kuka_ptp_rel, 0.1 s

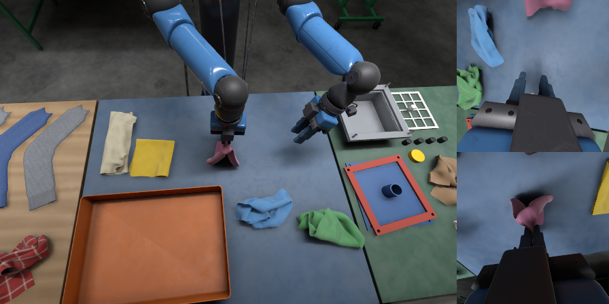R joints -34 14 79 0 -93 35, 447 35 118, 0 0 -100, -1 -100 0, 7. L joints 21 -3 101 23 -94 -111, 437 262 141, 19 -34 -92, -98 1 -21, 30. Torso joints 840. Base. Camera 738 10 704, -39 5 -92, 0 100 6

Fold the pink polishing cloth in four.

R: GRIP(6.3)
